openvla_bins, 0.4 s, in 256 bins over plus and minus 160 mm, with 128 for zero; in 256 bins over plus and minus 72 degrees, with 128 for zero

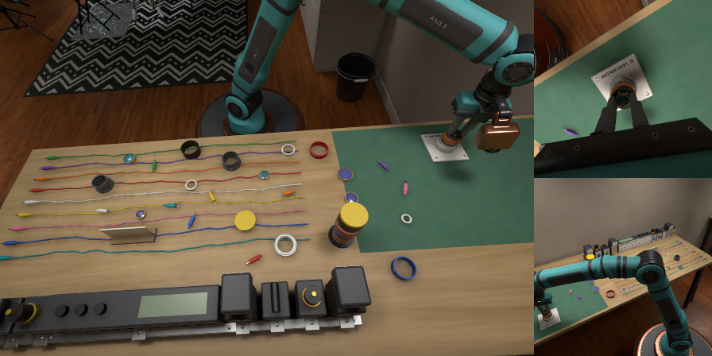R 561 -140 745, 5 52 85, 98 16 -15, 23. Base. Camera 1432, -5 -52 -85

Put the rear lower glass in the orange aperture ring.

128 129 128 128 128 128 88 128 128 128
